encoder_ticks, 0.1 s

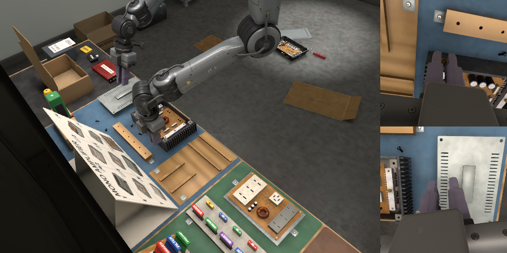R joints -35 -2 -2 108 -2 -53 -10, 275 -209 133, 34 7 -94, 20 -98 0, 17. L joints -2 3 -30 76 -4 -73 33, 342 77 75, 0 0 -100, -1 -100 0, 8. Torso joints 768. Base. Camera 645 677 868, -40 -53 -75, -74 66 -7
1647,2023,2029,3276,2025,1445,1935,17,2020,2078,1710,2916,2007,1219,2422,8,768,0,0,2048

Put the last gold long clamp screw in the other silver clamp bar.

1647,2024,2028,3276,2027,1445,1934,17,2006,2114,1709,2960,1918,1209,2336,5,768,0,0,2048
